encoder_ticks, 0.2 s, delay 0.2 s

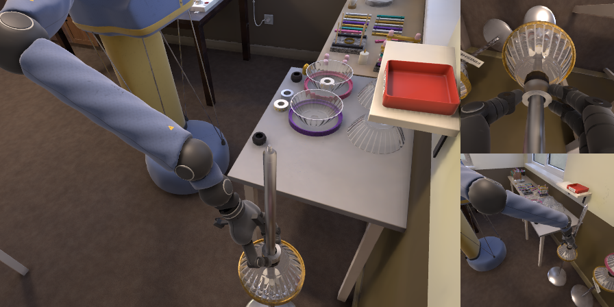R joints 82 59 -114 71 -32 4 3, 913 -635 731, 44 11 -89, -24 97 0, 42, tips 0 -35 176, 15 29 178, -15 31 178. Torso joints 725. Base. Camera 1082 -972 1500, -42 56 -71, 85 51 -10
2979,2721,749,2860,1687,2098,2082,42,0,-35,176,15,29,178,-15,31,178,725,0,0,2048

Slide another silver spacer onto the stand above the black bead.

2978,2720,749,2859,1688,2098,2082,52,0,-41,176,15,35,178,-15,37,178,725,0,0,2048
